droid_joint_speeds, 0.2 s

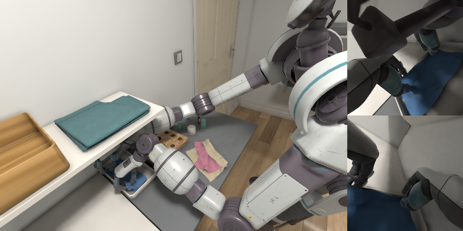R joints 75 4 -55 56 49 -40 -9, 911 185 51, 17 18 -97, 68 69 25, 15, tips 21 41 153, 30 77 155, 6 76 154. L joints 44 13 -21 99 -20 -94 59, 762 234 48, 8 9 -99, -69 -71 -12, 22, tips 21 -37 153, 30 -79 155, 6 -79 154. Torso joints 483. Base. Camera 351 606 755, 28 -78 -57, -96 -27 -9

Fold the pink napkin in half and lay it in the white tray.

[-0.04, 0.02, 0.02, 0.06, -0.04, 0.10, 0.01, 0.81, 0.001, -0.008, 0.000, 0.000, 0.006, 0.003, 0.000, 0.005, 0.000, 0.00, 0.02, -0.02, 0.00, -0.05, 0.03, 0.01, 0.78, -0.001, 0.007, 0.000, 0.000, -0.011, 0.000, 0.000, -0.010, 0.000, 0.000, 0.000, 0.000, 0.00]
